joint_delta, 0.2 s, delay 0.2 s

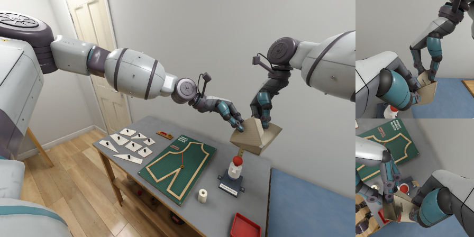R joints 127 17 -87 72 106 -106 30, 711 20 408, -65 -30 -70, 60 36 -71, 0, tips 21 50 153, 30 65 155, 6 67 154. L joints -18 125 38 119 141 -12 38, 664 87 400, -16 -82 -54, -99 11 13, 0, tips 21 -47 153, 28 -63 154, 6 -65 153. Torso joints 464. Base. Camera 199 52 650, 72 50 -48, 57 -82 0

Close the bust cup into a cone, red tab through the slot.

R491535524539502539509501t503522491i499486494m500494497 L501502499501500501501501t503479492i501515493m500505498 B500500500
